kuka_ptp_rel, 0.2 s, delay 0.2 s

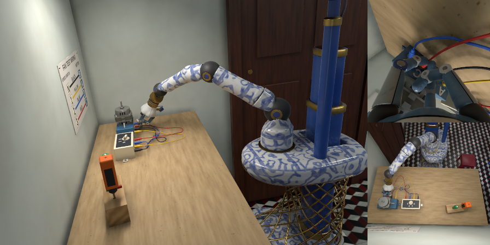R joints 28 53 -17 65 37 32 -154, 667 -418 31, 53 -24 -81, 1 96 -28, 9, tips 0 -10 143, -18 -10 95, 3 6 140. Torso joints 414. Base. Camera 606 1127 664, -11 -91 -39, -98 16 -10

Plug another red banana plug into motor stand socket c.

PTP_REL {A1 -0.07, A2 0.40, A3 -0.14, A4 -0.74, A5 -0.12, A6 0.30, A7 0.39}
GRIP(10.3)
